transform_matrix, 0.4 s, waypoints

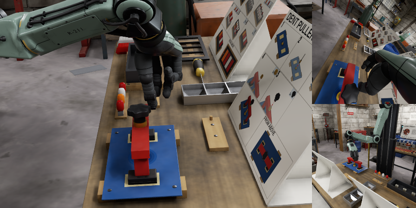R 509 -148 141, -1 -1 -100, 58 81 -1, 47, tips 16 28 147, 31 95 150, 8 95 150, -13 49 79. Camera 261 -1073 534, 24 89 -39, 96 -28 -5
matrix: -0.811 0.585 -0.007 0.509 0.585 0.811 -0.008 -0.148 0.001 -0.011 -1.000 0.141; gripper: 0.047; thumb: 0.016 0.028 0.147; index: 0.031 0.095 0.150; middle: 0.008 0.095 0.150; ring: -0.013 0.049 0.079

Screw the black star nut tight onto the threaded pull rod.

matrix: -0.865 0.501 -0.001 0.485 0.501 0.865 0.002 -0.176 0.002 0.002 -1.000 0.140; gripper: 0.057; thumb: 0.018 0.022 0.149; index: 0.031 0.093 0.150; middle: 0.008 0.093 0.150
